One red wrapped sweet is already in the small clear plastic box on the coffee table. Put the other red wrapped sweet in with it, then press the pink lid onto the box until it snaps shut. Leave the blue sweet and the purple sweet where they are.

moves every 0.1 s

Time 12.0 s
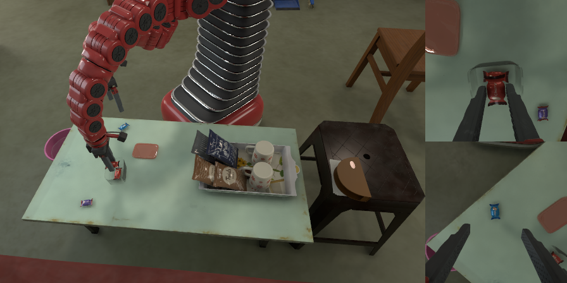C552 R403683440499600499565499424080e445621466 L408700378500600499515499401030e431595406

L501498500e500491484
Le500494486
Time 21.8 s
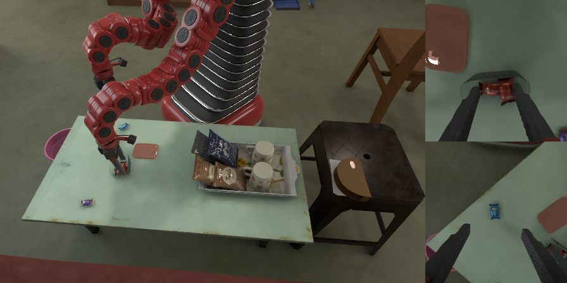C552 R403683440499600499565499424080e445620466 L413710384501600502514502401051e450640416

L499498500499500502500
hold
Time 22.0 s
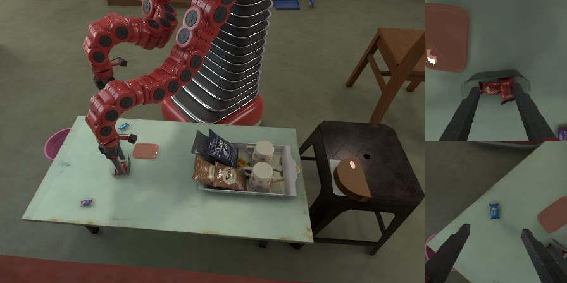C552 R403683440499600499565499424080e445620466 L413710385500600501514501401051e450640416

hold
hold
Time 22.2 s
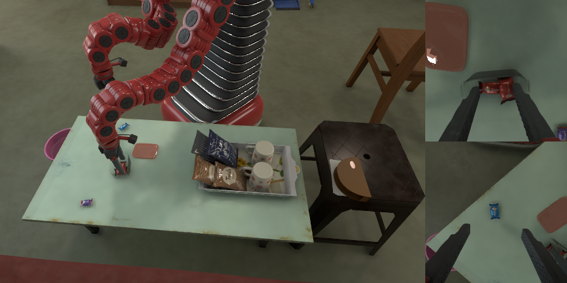C552 R403683440499600499565500424080e445620466 L413710384499600501514501401051e451640416

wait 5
R500498501 L499498500
R500493501e499494500 L499493500e497493501
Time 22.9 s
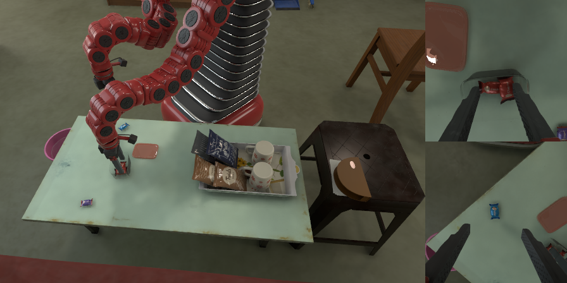C552 R403683440499600499565499424080e445620466 L413709384499600501514501401051e451640416

R500485501e499486500 L500484500e497485501
R500475500e499477500 L500474500e498476501
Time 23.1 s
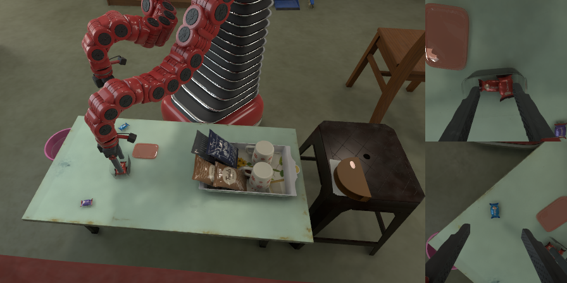C552 R403680440499600499565500424080e445619466 L413707384499600501514501401051e450639416

R500468500e499472499 L500468501e499472500
R500467501e499470499 L500467500e499471499
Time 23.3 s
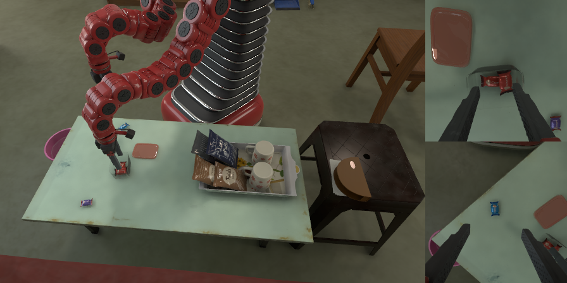C552 R403674440499600499565499424080e445614466 L413701384499600501514501401051e450634416

R500469501e499472499 L500469500e499472499
R501472501e499474500 L500472500e499473499
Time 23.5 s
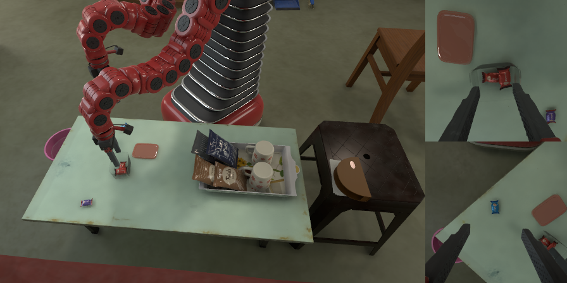C552 R403669440499600499565499424080e445609466 L413696384499600501514501401051e450629416

R500473500e499475500 L501473500e499474499
R500478500e499477501 L501477501e499475499
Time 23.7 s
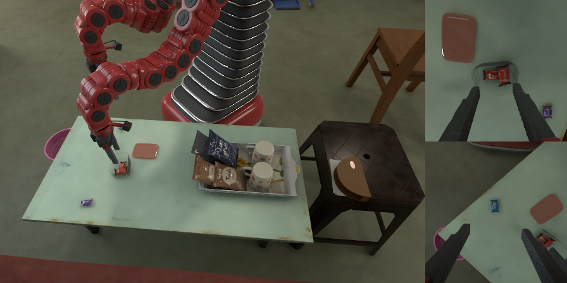C552 R403665440499600499565500424080e445604466 L413691384499600501514501401051e450625416

R500485501e498483502 L501485501e500481500
hold
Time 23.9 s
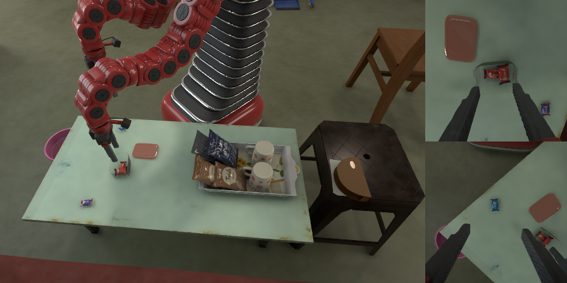C552 R403662440499600499565500424080e445601466 L413689384500600501514501401051e450621416

hold
hold
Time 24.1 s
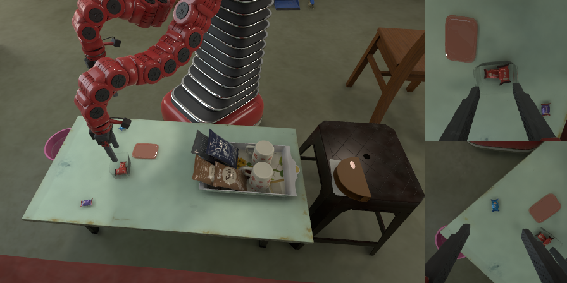C552 R403662440499600499565500424080e445600466 L413689384499600501514501401051e450620416

hold
hold
L507506509499502500529
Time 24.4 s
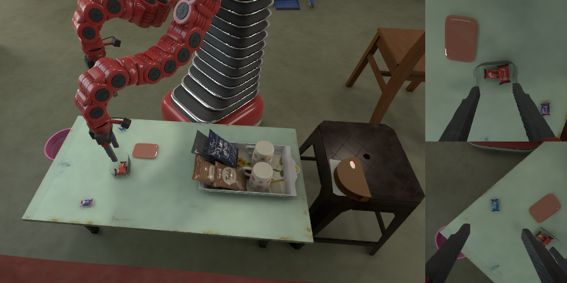C552 R403662440499600499565499424080e445600466 L413689384499600501514501401051e450620416

L515515519499505500500
L526526532499509500500
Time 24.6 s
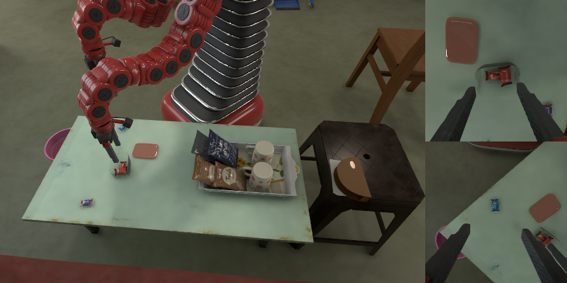C552 R403662440499600499565500424080e445600466 L415691386499600500512500401071e452623419

L533534540500512499500
L535536542500513499500
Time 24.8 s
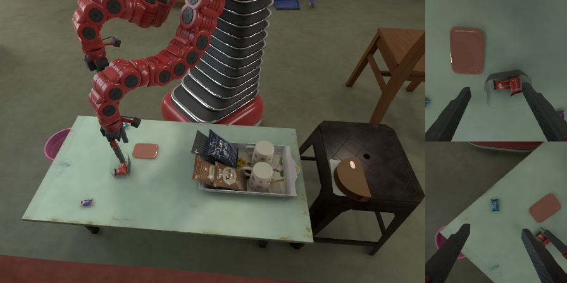C552 R403662440499600499565500424080e445600466 L420696392499600500506500400080e458629424

L534536541500512499500
L528530534500510499500
